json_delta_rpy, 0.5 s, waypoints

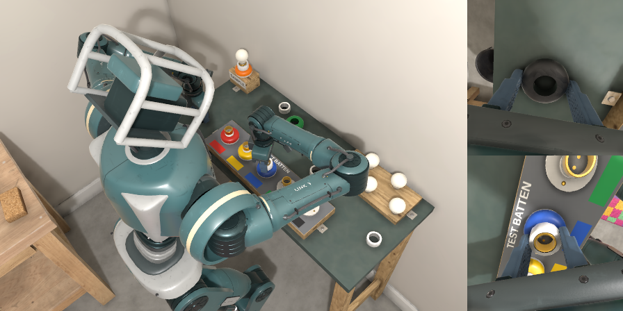R 347 0 70, 0 -1 -100, -84 -55 0, 39. L 343 354 14, 0 0 -100, 0 -100 0, 62. Base. Camera -130 -609 1195, 30 50 -81, 76 -64 -11

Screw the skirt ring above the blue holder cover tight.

{"right": {"position": {"x": 0.0, "y": -1.1, "z": 0.0}, "rotation": {"roll": 0.1, "pitch": -0.5, "yaw": -67.9}, "grip": 0.28}, "left": {"position": {"x": 0.0, "y": 0.1, "z": -0.2}, "grip": 0.49}, "base": {"forward": -0.2, "left": -0.1, "turn_left": 0.0}}
